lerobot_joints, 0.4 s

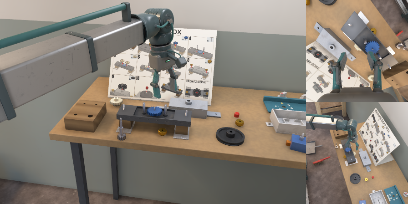R joints 29 96 179 155 -6 -91 -76, 744 -418 125, 2 -13 -99, -73 68 -11, 58. Torso joints 582. Camera -53 -495 507, 87 13 -47, 16 -99 2
{"j1.pos": 29.4, "j2.pos": 95.7, "j3.pos": 179.4, "j4.pos": 155.0, "j5.pos": -6.0, "j6.pos": -90.8, "j7.pos": -76.4, "grip.pos": 61, "t1.pos": 581.5}

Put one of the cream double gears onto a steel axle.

{"j1.pos": 29.1, "j2.pos": 95.5, "j3.pos": 194.3, "j4.pos": 170.2, "j5.pos": -5.6, "j6.pos": -96.4, "j7.pos": -56.4, "grip.pos": 61, "t1.pos": 581.5}
